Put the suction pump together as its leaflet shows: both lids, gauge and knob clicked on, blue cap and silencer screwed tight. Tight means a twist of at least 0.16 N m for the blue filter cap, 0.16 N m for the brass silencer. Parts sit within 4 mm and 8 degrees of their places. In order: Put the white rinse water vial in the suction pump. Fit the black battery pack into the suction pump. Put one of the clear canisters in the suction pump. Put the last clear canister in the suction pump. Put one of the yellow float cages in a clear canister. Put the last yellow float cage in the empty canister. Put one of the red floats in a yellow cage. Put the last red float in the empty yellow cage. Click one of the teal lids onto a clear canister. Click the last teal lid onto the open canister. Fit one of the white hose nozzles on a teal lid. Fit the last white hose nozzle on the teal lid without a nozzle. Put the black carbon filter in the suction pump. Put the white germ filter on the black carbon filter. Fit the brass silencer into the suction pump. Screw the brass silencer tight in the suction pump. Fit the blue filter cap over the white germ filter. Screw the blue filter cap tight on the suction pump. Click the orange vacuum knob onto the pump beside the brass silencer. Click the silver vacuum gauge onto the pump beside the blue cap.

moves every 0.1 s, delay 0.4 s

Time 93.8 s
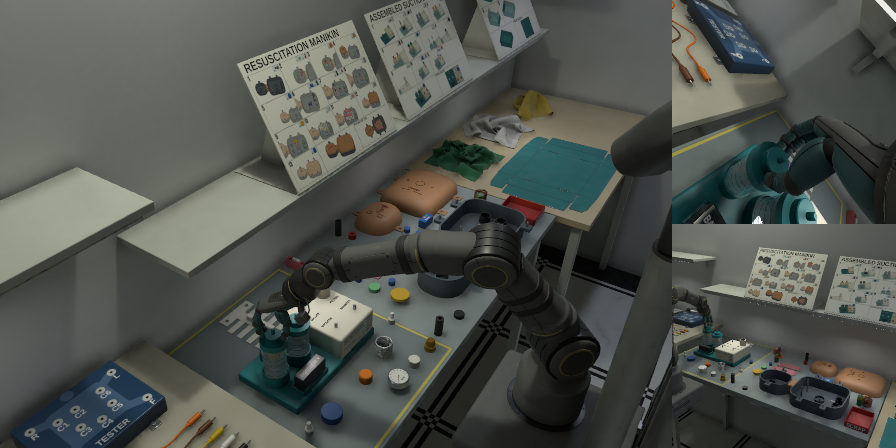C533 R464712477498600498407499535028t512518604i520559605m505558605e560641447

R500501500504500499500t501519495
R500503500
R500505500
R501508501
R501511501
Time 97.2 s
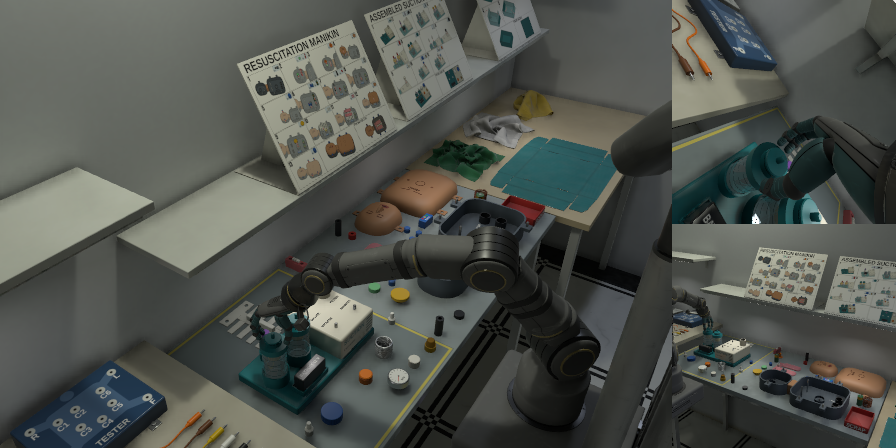C533 R463715477499600502407499535047t512509604i521569605m505570605e559642445

R505473505
R515474513i500495500m500495500
R530479525t500504500i500495500m500495500
R544487537t500501500i500499500m500499500
R553494544t500508499i500496500m500496499
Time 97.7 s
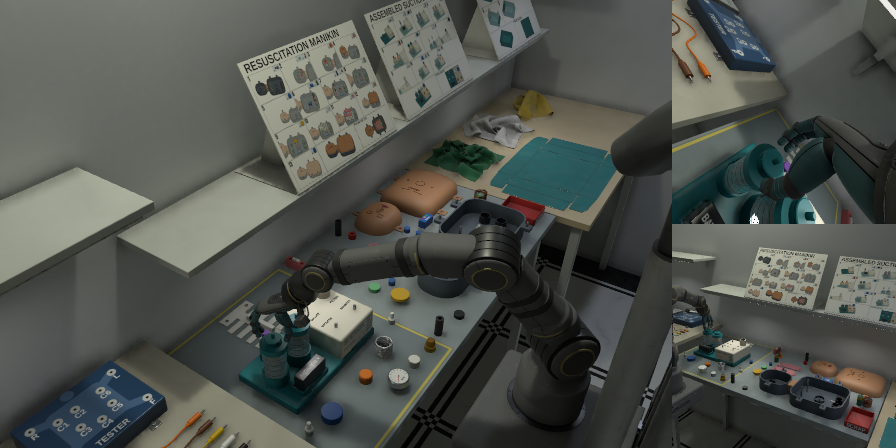C533 R464711477499600502406499535043t513512604i520567605m506567605e561641445

R556501548499500499500t500501500i500499500m500499500
R557505548t500509498i500496499m500495499
R557509548t500499500i500499500m500499500
R558512548
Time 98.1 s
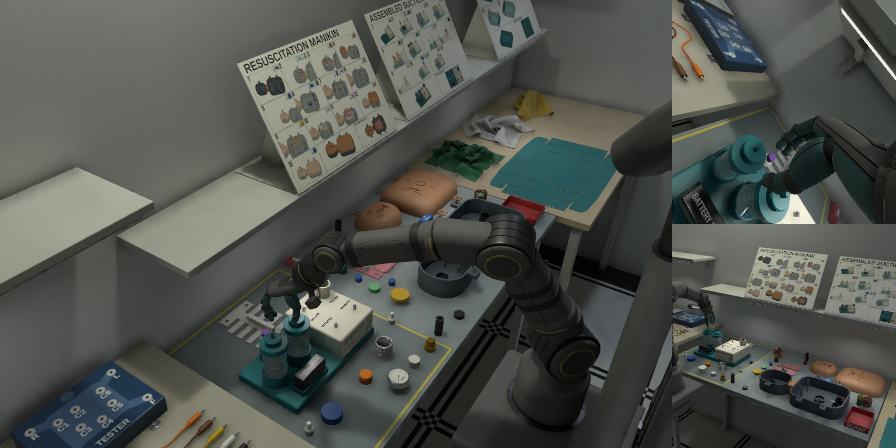C533 R473705485499600502407498535034t513516605i520563605m506563605e570635450

R557516547i500501501
R557520546
R556525543
R555531541
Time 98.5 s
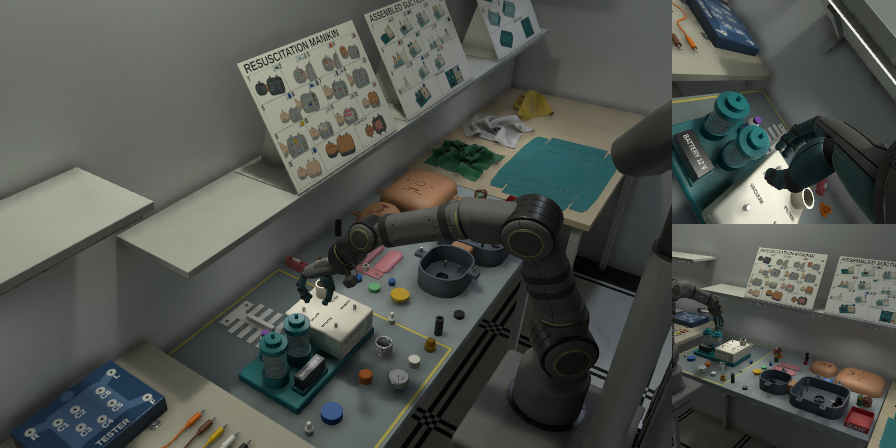C533 R491707500499600501406499535026t513521604i520560605m505559605e580631455

R553537538e496503515
R550544534500499499500e490506518
R545548529
R539551524
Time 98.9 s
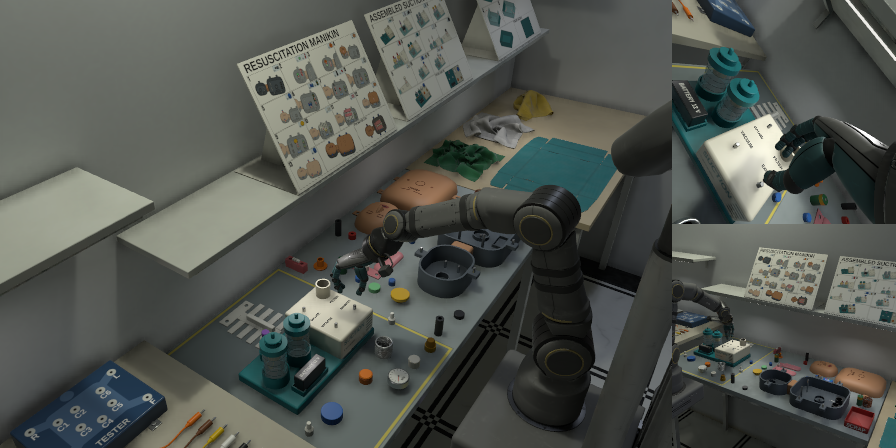C533 R509713514499600501407499535029t513519604i520561606m506560605e584630459

R530546517500500500500
R520537511
R512525506
hold
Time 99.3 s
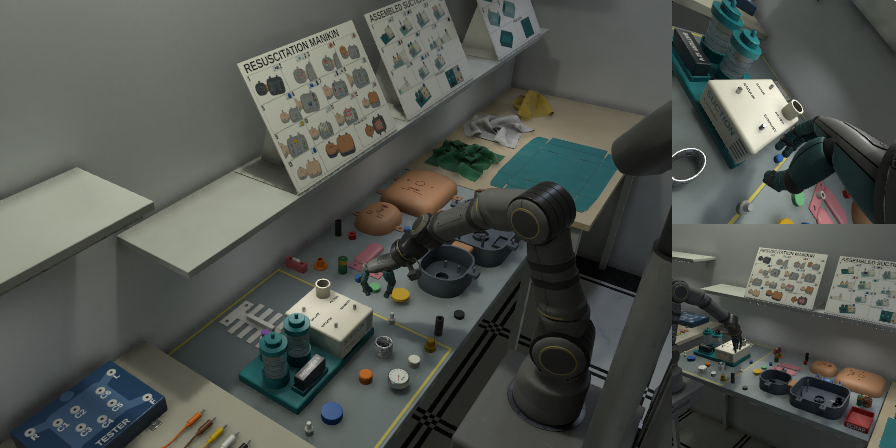C533 R524727524500600500406500535029t513518604i520561606m506560605e581632466

hold
hold
R500500500
hold
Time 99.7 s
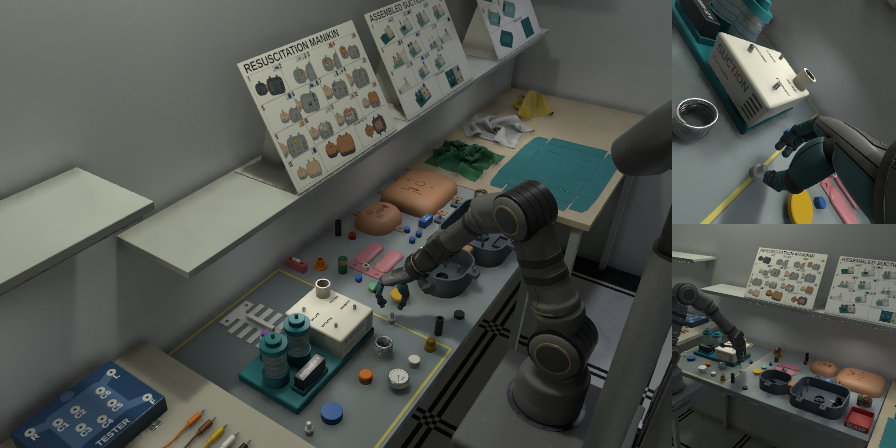C533 R531738527500600500406500535029t513518604i520560606m506560605e578635472

hold
R499504500
R499509499
R499514499
R499517500
R500519500
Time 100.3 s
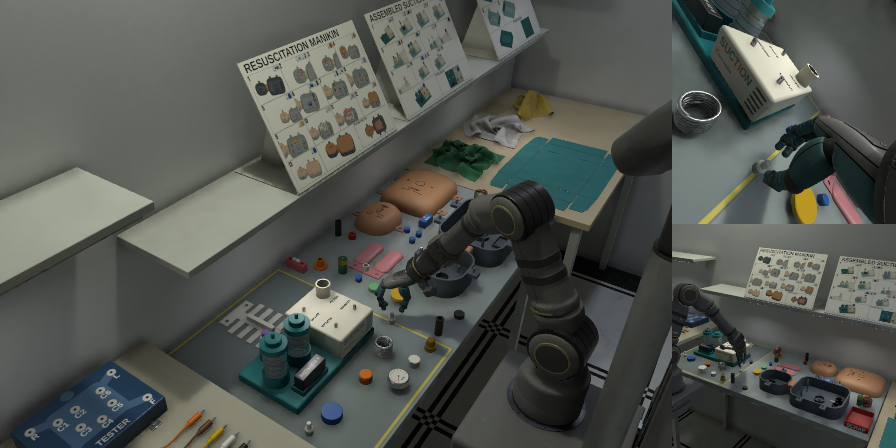C533 R531739527500600500406500535029t513518604i520560606m506560605e578635472

R500518501t500503500i500496499m500498500
R500515500t500505500i500494499m500496500
R500510500i500495500
Rt500504500i500496500m500496500
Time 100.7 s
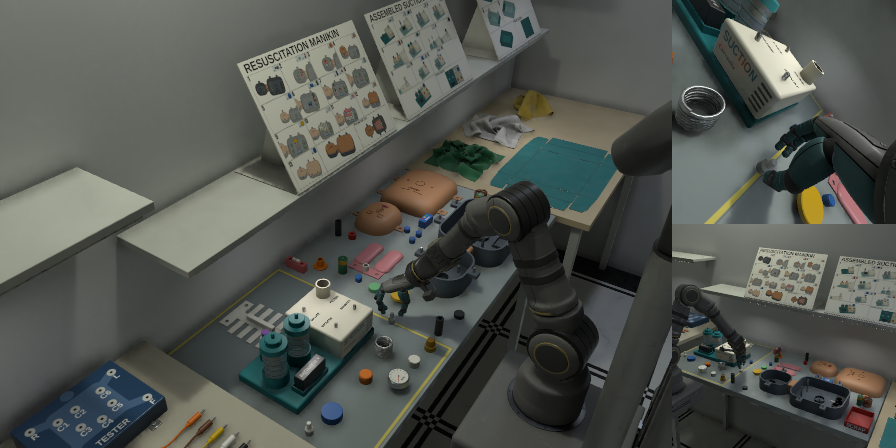C533 R531743527500600500406500535029t513518604i520560606m506560605e575637474

Rt500504500i500496500m500496500
R500501500i500495500m500496500
Rt500504500i500496500m500496500
Rt500504500i500496500m500496500
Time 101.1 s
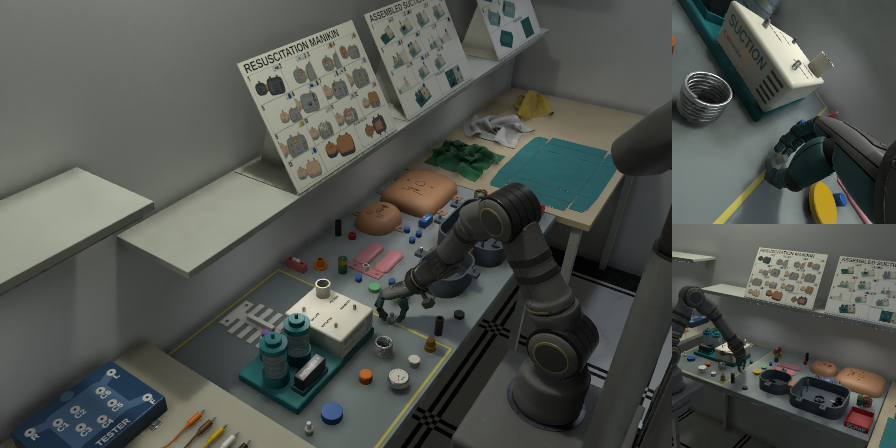C533 R531748527500600500406500535020t513523604i520555605m505556605e573639476

Rt500499500i500501500m500496500
Rt500504498i499498499m500499499
R500498501t501510497i499496498m500497498
R499489501
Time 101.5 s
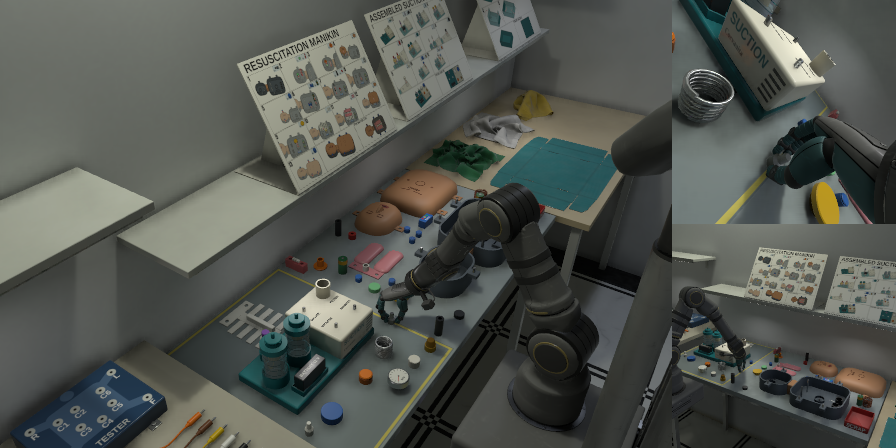C533 R531748527500600500406500535012t513526605i520551606m506551605e573639476

R497476500
R490458497i499496499
R482444493
R472437488i499495499m499496498
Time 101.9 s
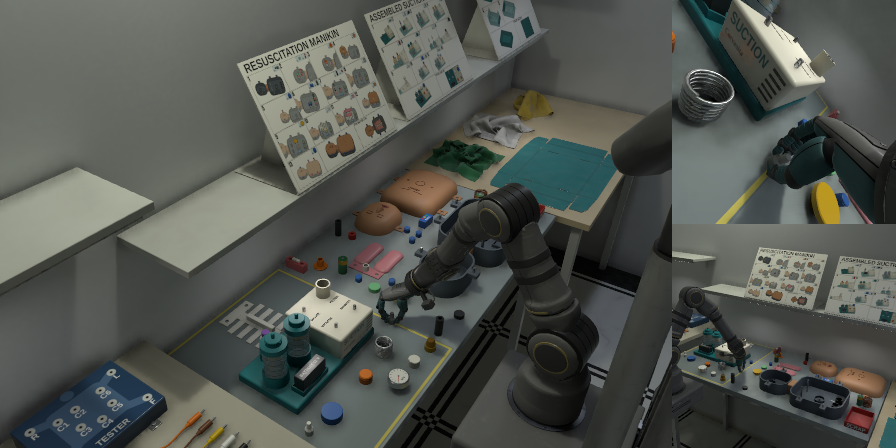C533 R531747527500600500406500535011t513527604i520550605m506551605e574639476

R463438483t500509497
R455444477499501500500
R449450472t500510497m500496498
R445457468t501511497i499494498m500495498
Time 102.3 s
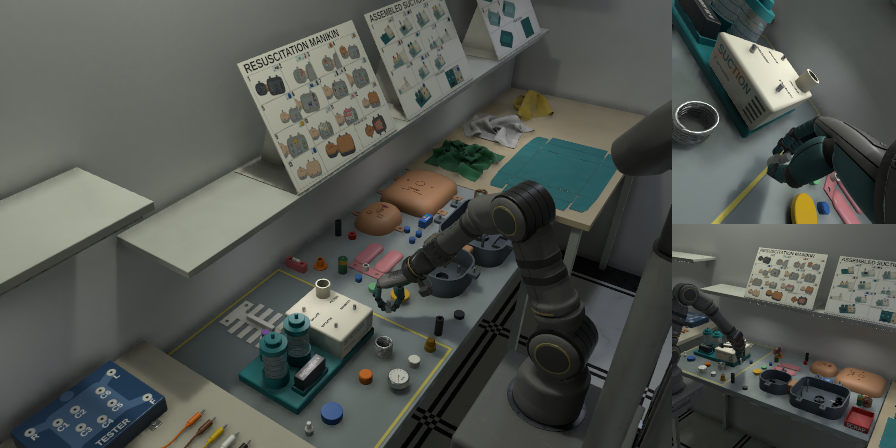C533 R526733525500600500406500535011t513527604i520550605m506551605e579633468

R442462464m500494498
R440468461t501512496
R439472459
R439476458
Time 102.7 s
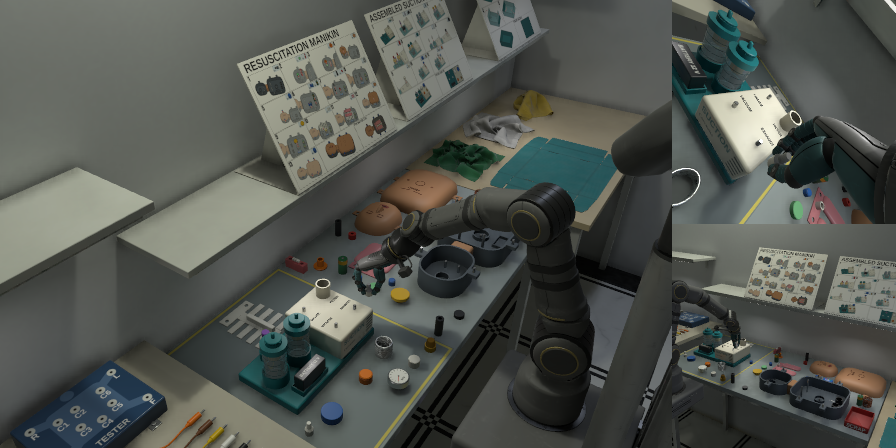C533 R511716517500600500406500535010t513528604i520550605m505552604e582631460

R440480458e471510483
R445488461
R452496466
R467506478
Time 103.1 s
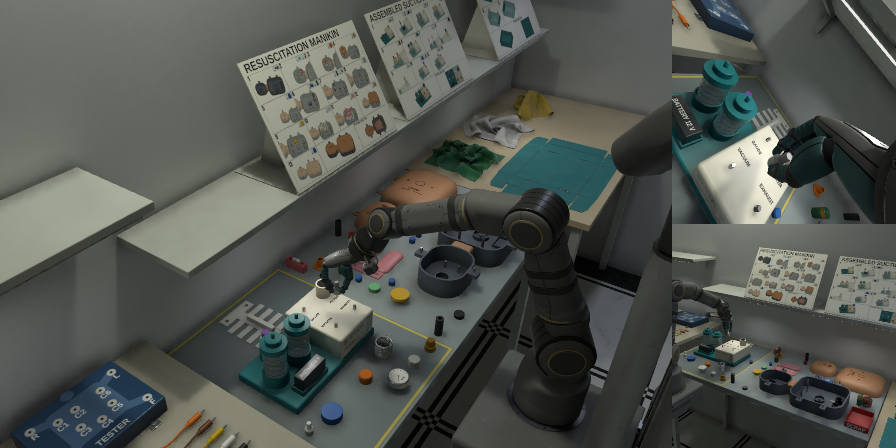C533 R492706505500600500406501535010t513528604i520550605m505552605e577632456

R482512487
R493511495
hold
hold
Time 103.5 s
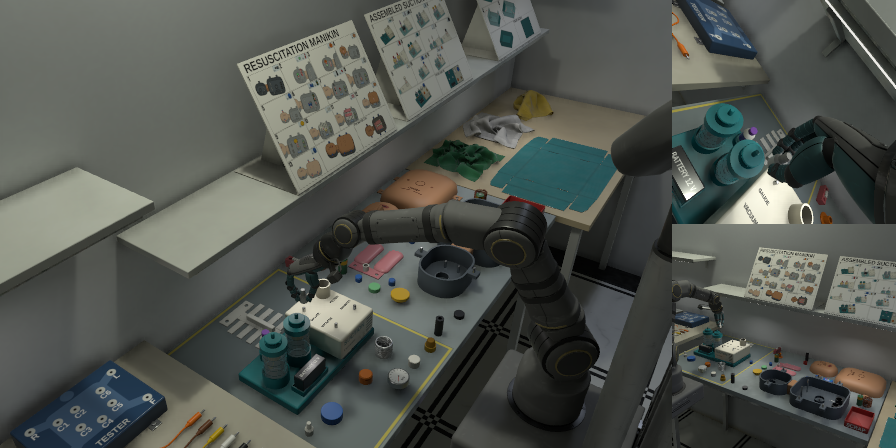C533 R476704494501600500407501536010t513528604i520550605m505552605e568636452

hold
hold
hold
R502501500500500503500
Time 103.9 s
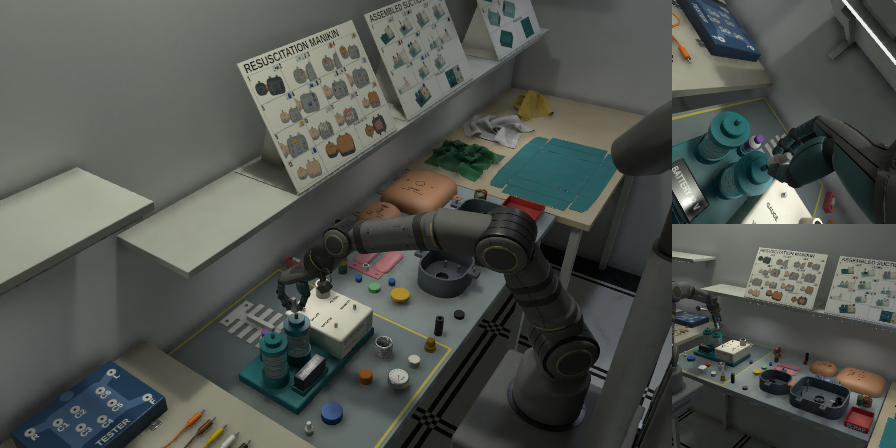C533 R474707492500600500407500536010t513528604i520550605m505552605e566637451

R504502499500500505500
R504503499500500505500
R503503500
R501505500
R500506501
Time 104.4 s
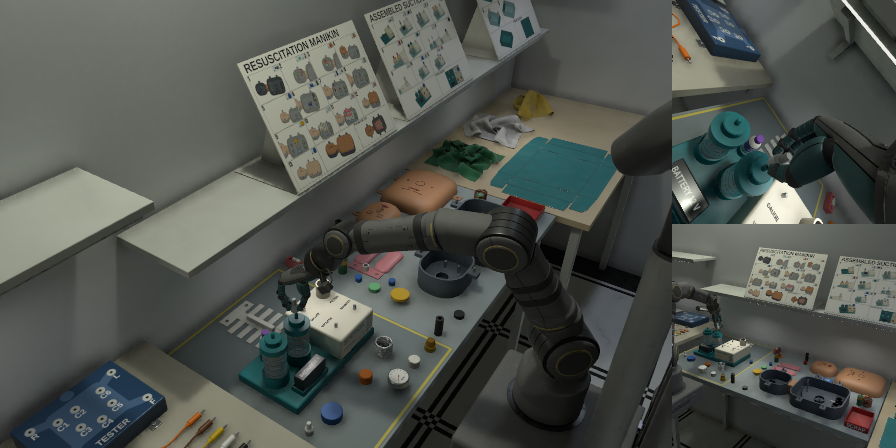C533 R474707492498600500407498535010t513528604i520550605m505552605e567636451

R500507501
R501508501t501508497i499495498m500495498
R501508501t500503499i500498499m500498499
R500507501t500499500i500501500m500501500
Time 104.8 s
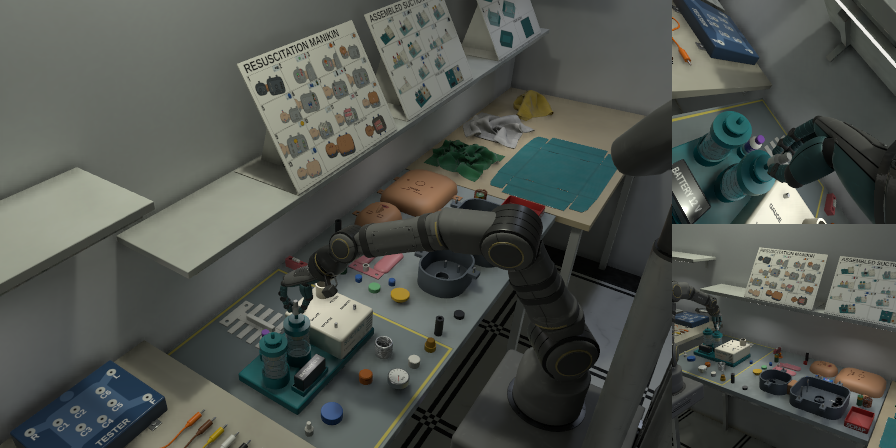C533 R475709492495600500407496536010t513528604i520550605m505552605e568636452

R500505501t500499500i500502500m500502500
Rt500499500i500502500m500502500
Rt500498500i500503500m500502500
Rt500495500i500507500m500505500
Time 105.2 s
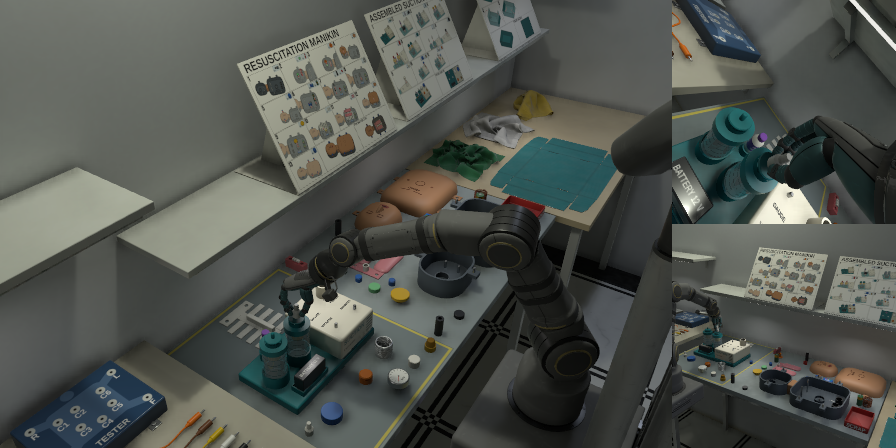C533 R475711492495600500407496536012t513527604i520551605m505552605e567636452

Rt500493500i500508500m500506500
Rm500505500
hold
R500494500
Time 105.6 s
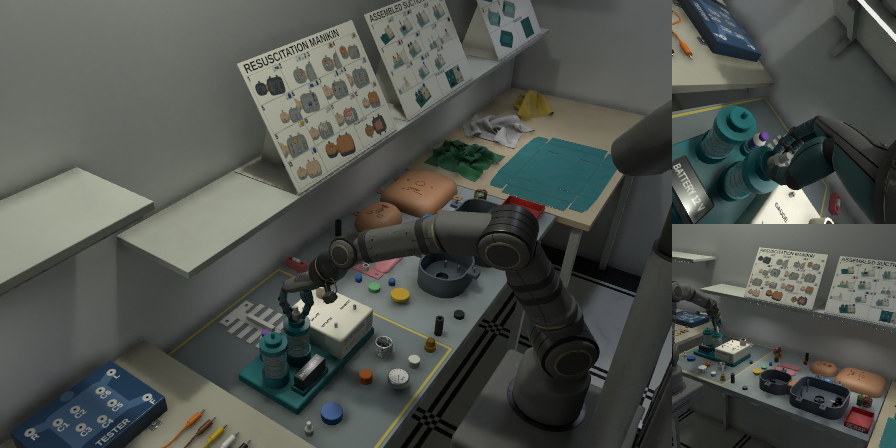C533 R475712492495600500407496536018t512524604i520555605m505555605e567636452

R500485500
R500476499
R500469496
R501474485500499499500
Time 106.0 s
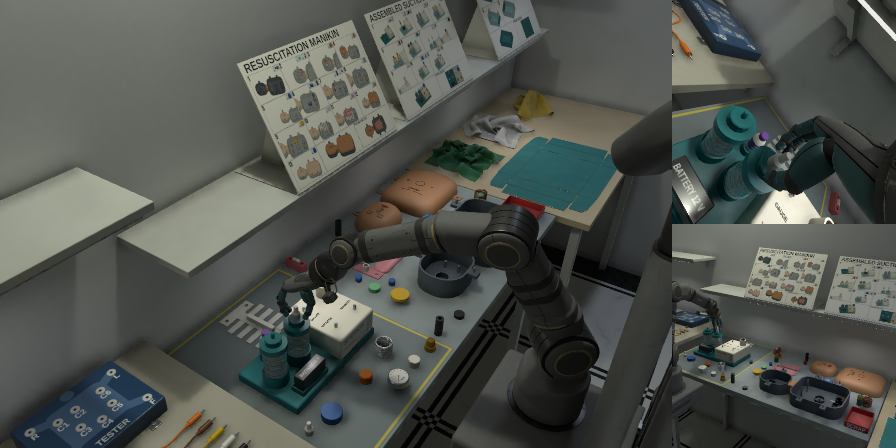C533 R475712492495600500407496536029t512519604i520560605m505560605e567636452

R503486468501497499500
R507505452501496498500
R511522442500496498500
R514535440500497498500
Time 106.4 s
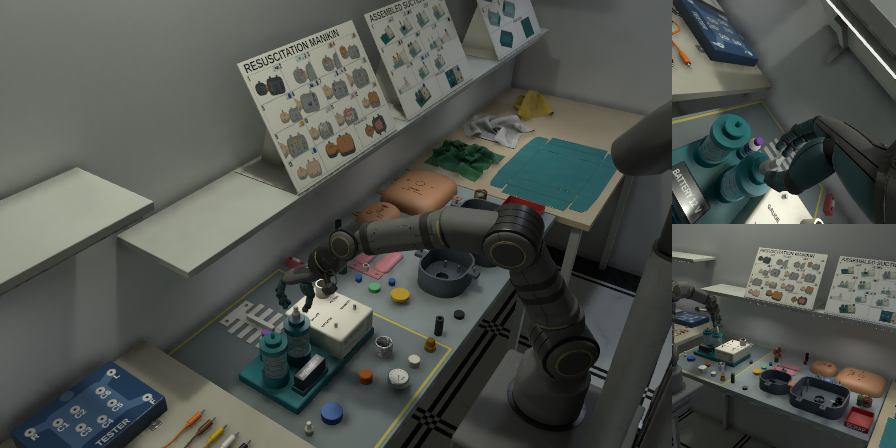C533 R475703489495600500406496535029t512519604i520561605m505560605e570635451

R514543441500497498500
R513550444500497498500
R511554446500497498500
R508556451500497499500
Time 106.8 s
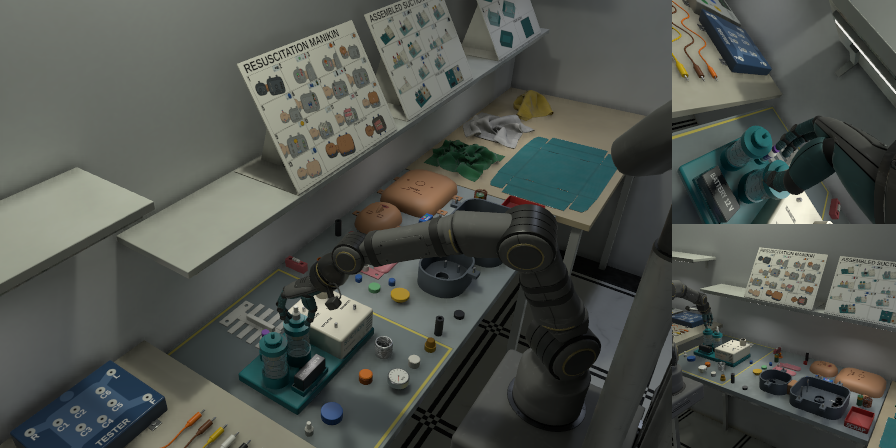C533 R478708474497600500405497532029t512519604i520561605m505560605e574633446

R506556456500497499500
R505550464
R503539474
R502525484
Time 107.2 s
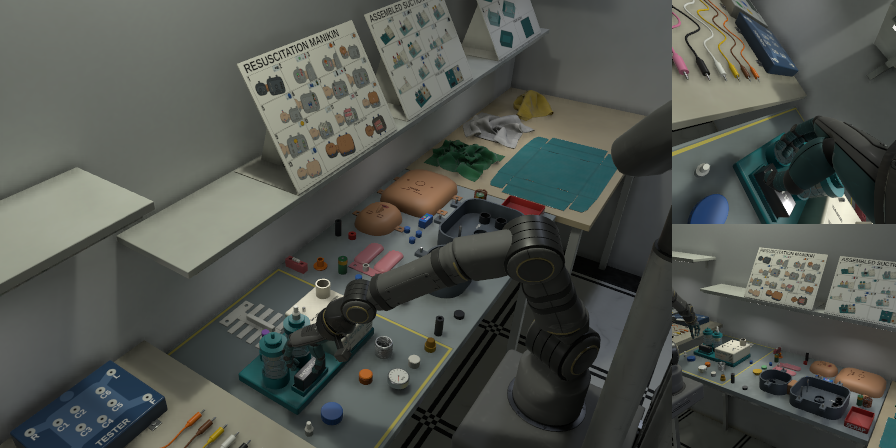C533 R481724457499600501404499529029t512519604i520561605m505560605e572635439

hold
hold
hold
hold
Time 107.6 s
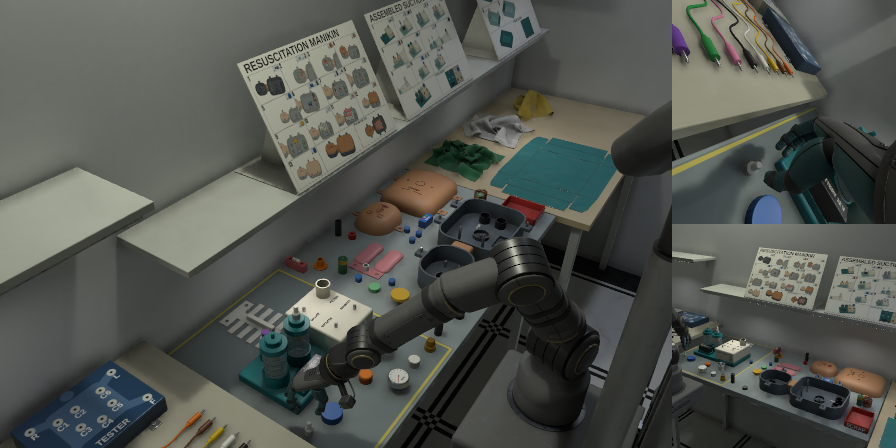C533 R482738447500600501404500527029t512519604i520561605m505560605e566639432

R501504501499500499500
R501509501
R501519501
R501525500t500502500i500498500m500498500
R500523501t500504500i500496500m500496500
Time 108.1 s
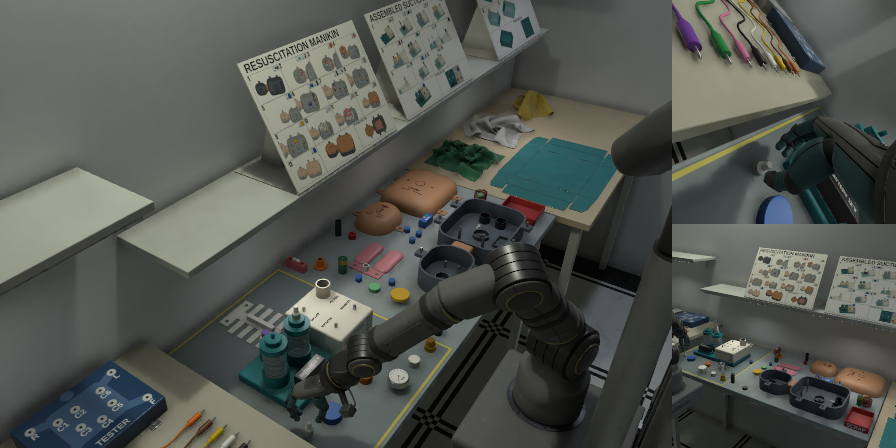C533 R482739446500600501404499527029t512519604i520561605m505560605e566640431

R500516501i500496500m500496500
R500508501t500504500i500496500m500495500
Ri500496500m500495500
Rt500503500i500496500m500495500
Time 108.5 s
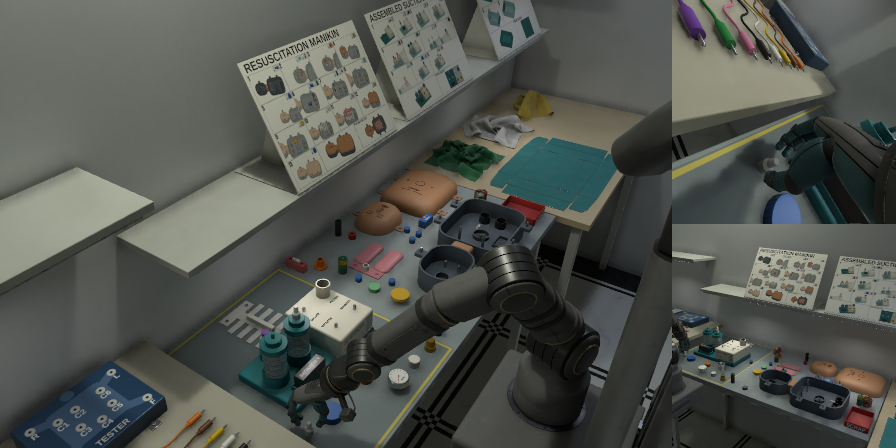C533 R483745446501600500404501527027t512519604i520560605m505559605e562643432

Rt500503500i500496500m500495500
Rt500503500i500496500m500495500
Rt500503500i500496500m500495500
R500494502t500498500i500495500m500501500
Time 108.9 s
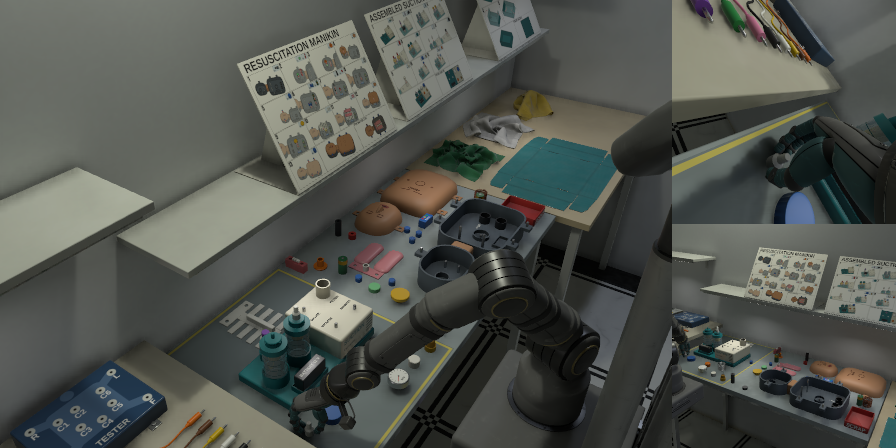C533 R482748446500600500404500527017t513524604i520554605m505553605e561644432

R500484502t501504499i500499499m500498499
R497468507t501510497i499498499m500496498
R492451514t501511497
R486440524i499497499
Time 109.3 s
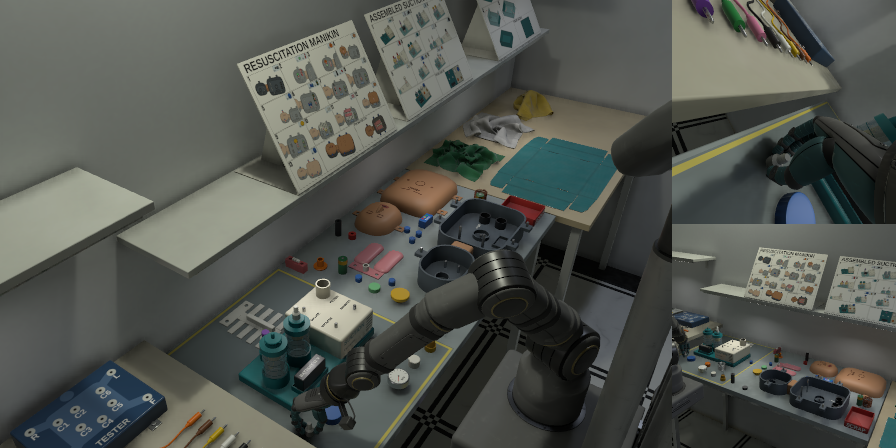C533 R482748446500600500404500527012t513525605i520551605m506549606e561644432

R481435532i499495498m499495498
R478435537e511489521
R475437541
R474441544
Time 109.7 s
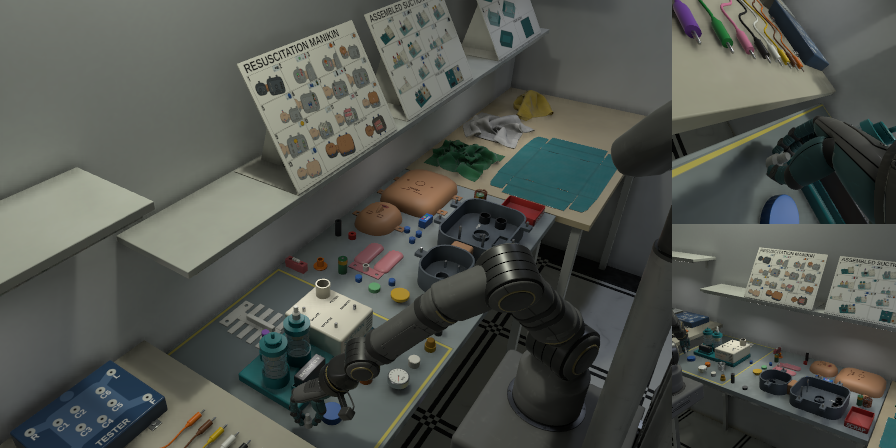C533 R481738448500600500404500527011t513527604i520551605m506549605e566639435

R472446547
R474456547
R476470543
R482487533
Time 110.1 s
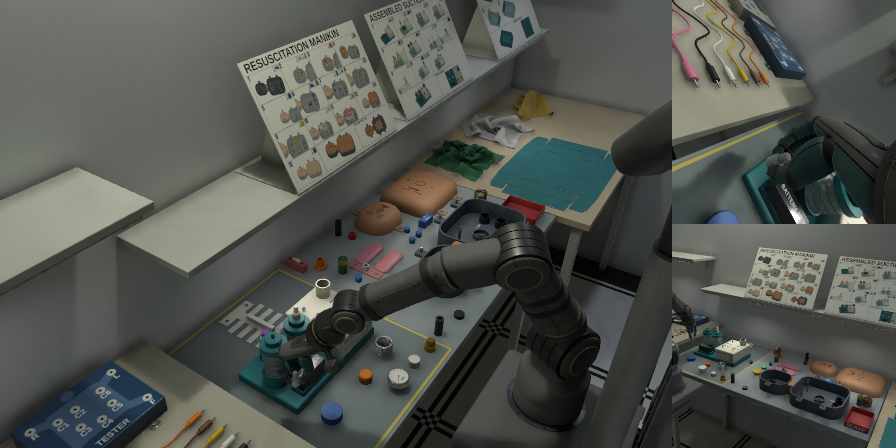C533 R473716461501600500404501527010t513527604i520550605m505548605e568636441

R489502521
R495509511
R498509505
hold
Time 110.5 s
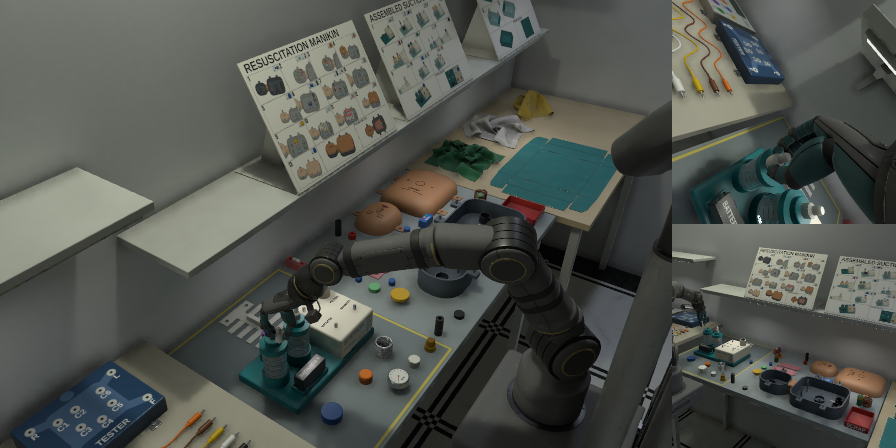C533 R466705473501600500404501527010t513527604i520550605m505548605e563639447

hold
hold
hold
R501500500502500502500
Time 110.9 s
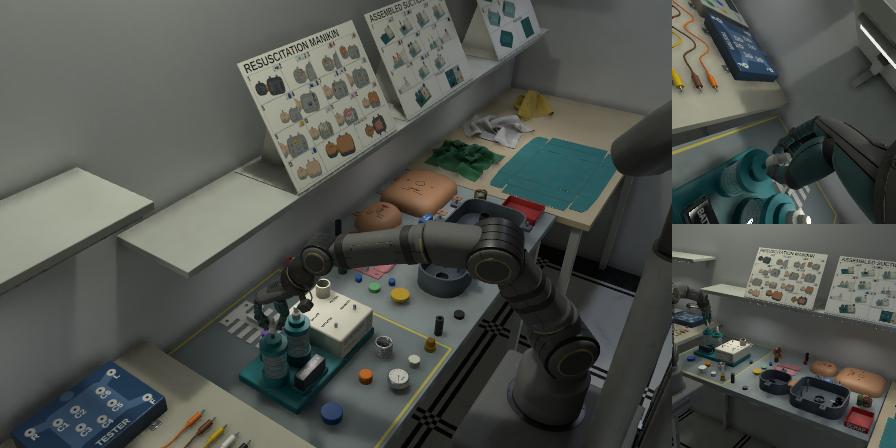C533 R464707477501600500404501527010t513527604i520550605m505548605e561640448

R500501500503500504500t499508498i500496499
R500502500503500504500
R500503501502500503500
R500505501
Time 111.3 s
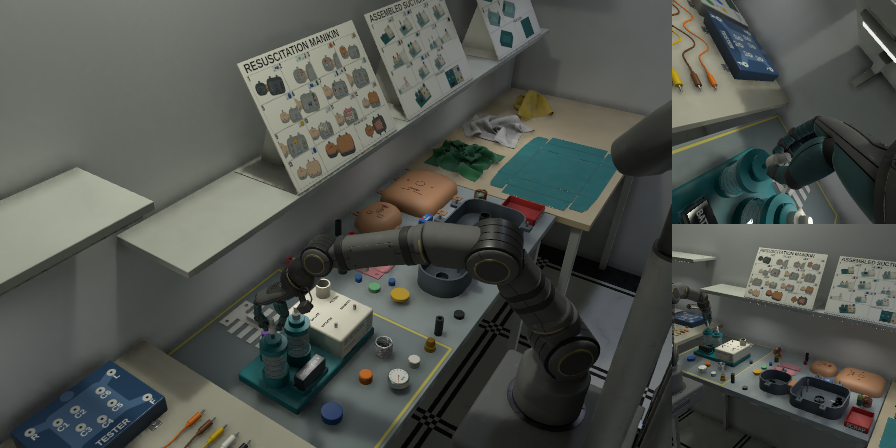C533 R464707477500600500404500527010t513527604i520550605m505548605e561640448

R500506501
R500507501
R501508501t500507498i499497499m500497498
R501508501t500502500i500499500m500499500
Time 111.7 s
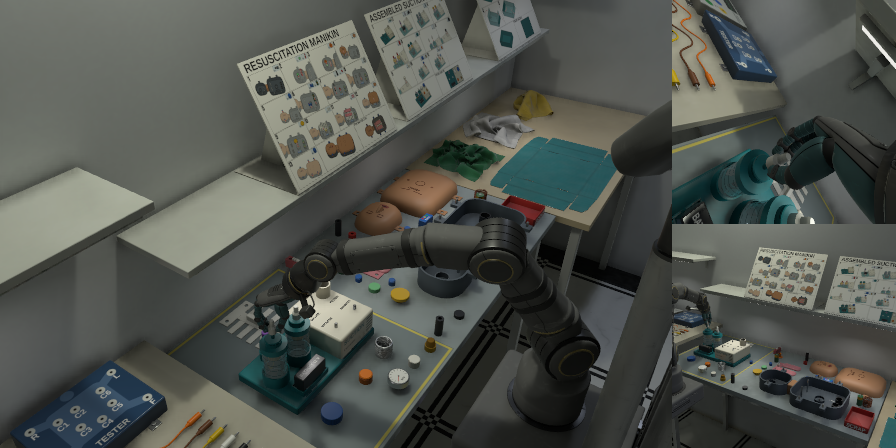C533 R463708477497600503404496527010t512526604i520550605m505548605e562639448

R501507501t500499500i500501500m500501500
Rt500499500i500501500m500501500
R500502501t500498500i500502500m500502500
Rt500498500i500503500m500502500
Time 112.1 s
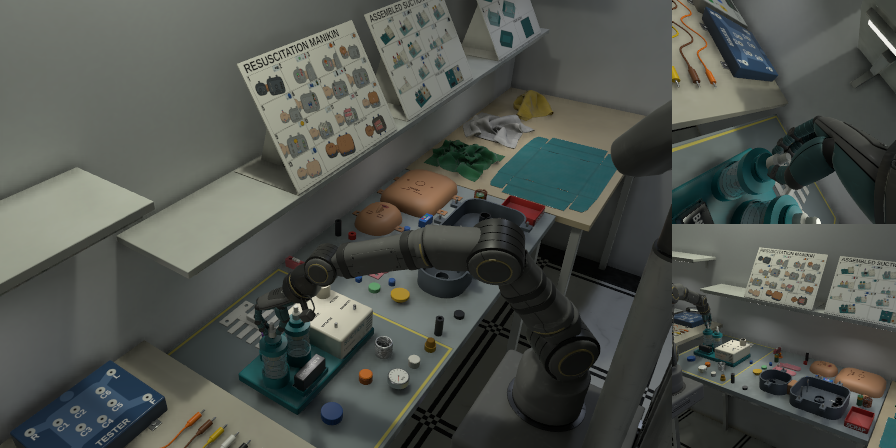C533 R463711477496600503404496527011t512526604i520550605m505549605e562640448

Rt500494500i500506500m500507500
Rt501494500i500508500m500510500
Rm500508500
hold
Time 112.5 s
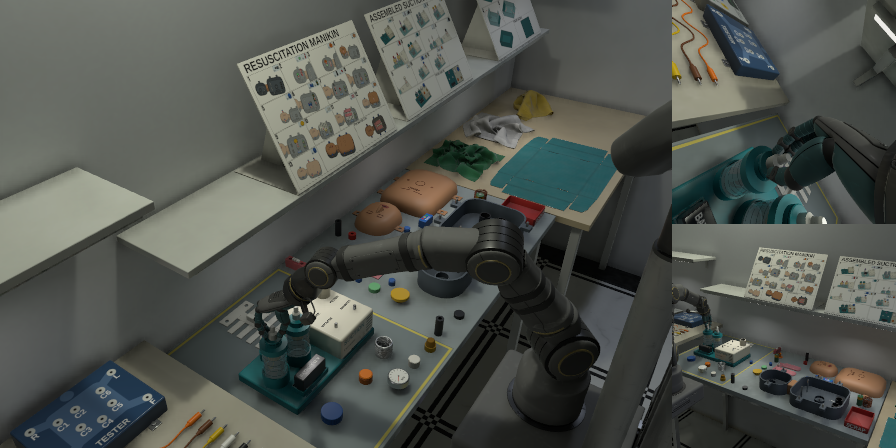C533 R463712477496600503404496527015t512524604i520552605m505551605e561640448

hold
R501491501
R501482501t500498500i499503500m500502500
R503472502t500495500i499505500m500505500
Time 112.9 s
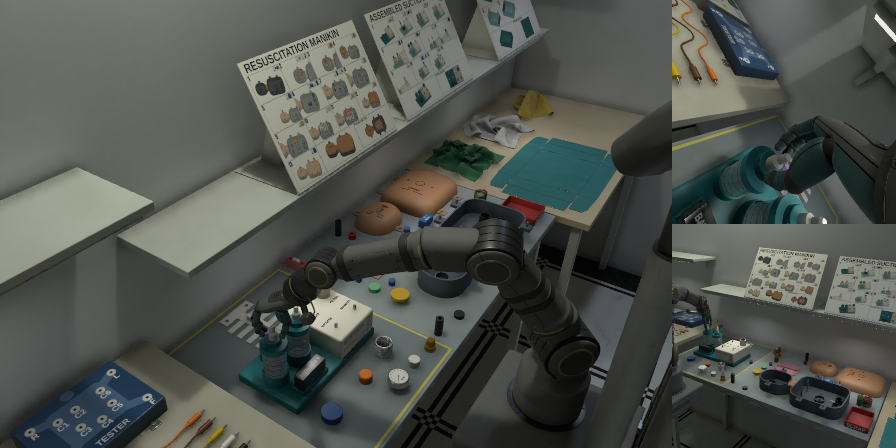C533 R463712477496600503404496527029t512518604i521560605m505560605e561640448

R508469504t500496500i500504500
R523472511
R540478520
R555489528499500499500
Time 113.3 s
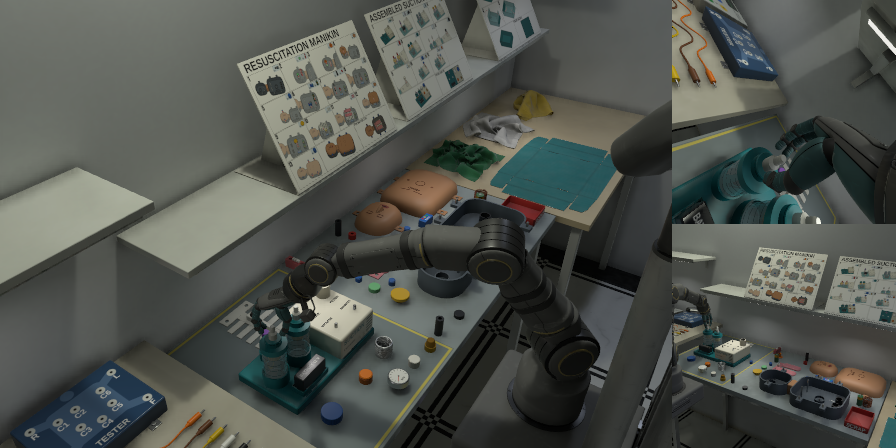C533 R464708477497600503404496527033t512516604i520563605m505562605e562639448

R564498531
R567508533
R567514533
R566518533499500498500
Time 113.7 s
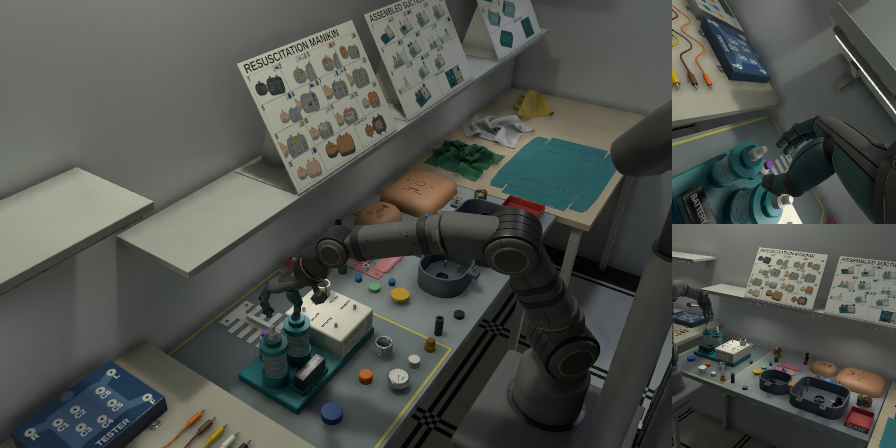C533 R473700482496600503404495527038t512514604i520565605m505565605e572634450

R565521533
R565524533
R564526533
R564527533
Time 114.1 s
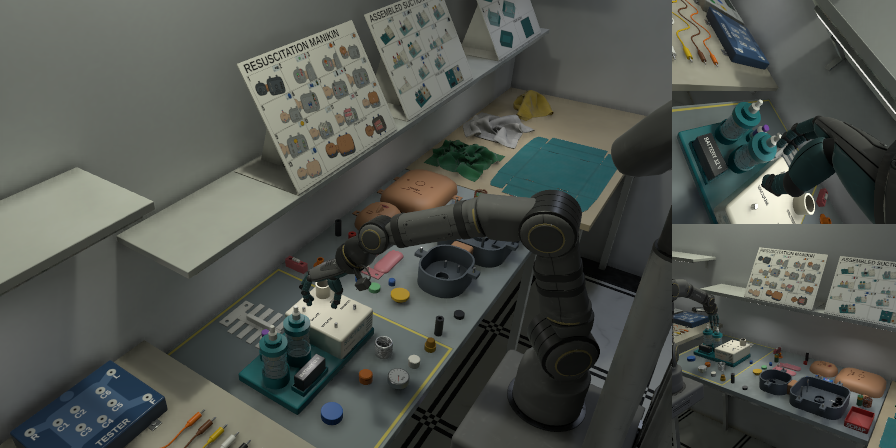C533 R494703492497600502404496527038t512514604i520565605m505565605e586629454

R563528533
R562529533499500499500
R562530533
R562531533
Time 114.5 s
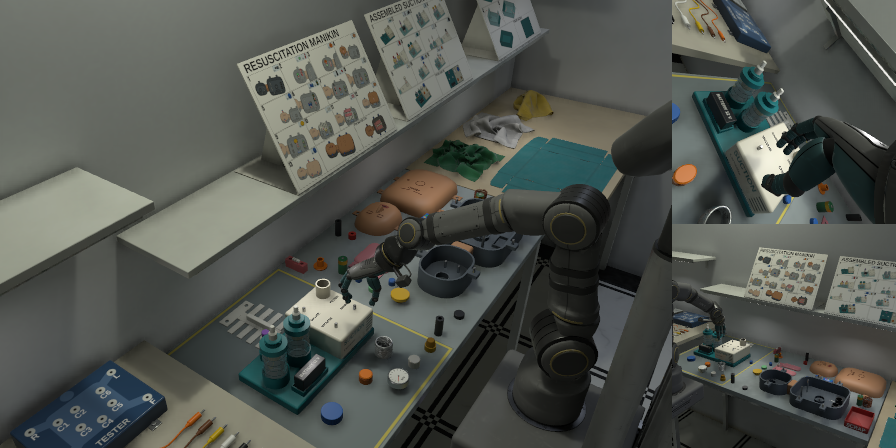C533 R514711502498600502404497527038t512514604i520565605m505565605e596628455

R562531532500500499500
R561532532e472505514
R560533532
R560534532500500499500
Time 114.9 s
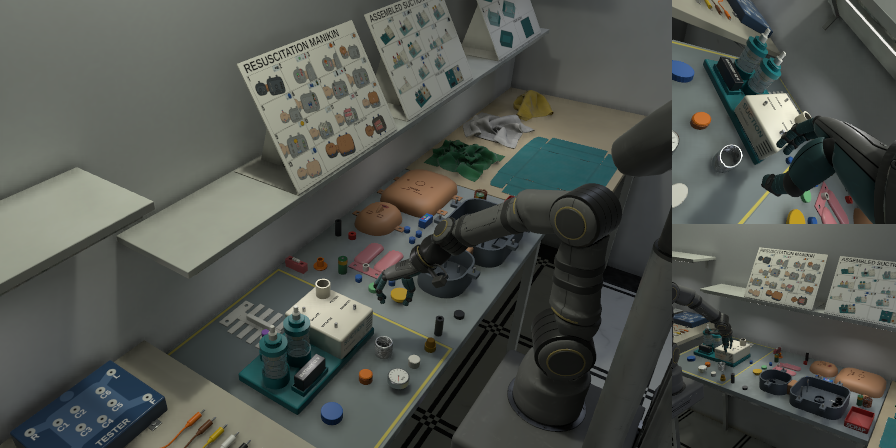C533 R537722513498600500404498527038t512514604i520565605m505565605e597628456

R559534532
R556534530500500499500
R550533527
R539528520500500499500
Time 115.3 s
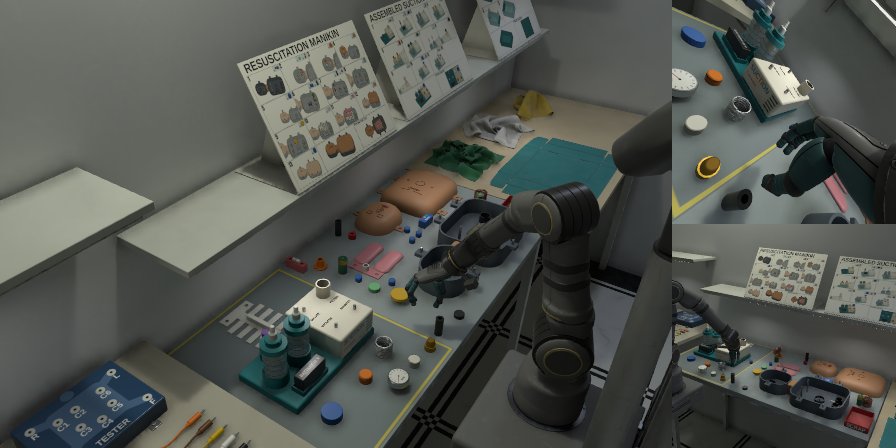C533 R553731522498600500404498527038t512514604i520565605m505565605e587630462

R528521514
R516512508
R507506504
hold
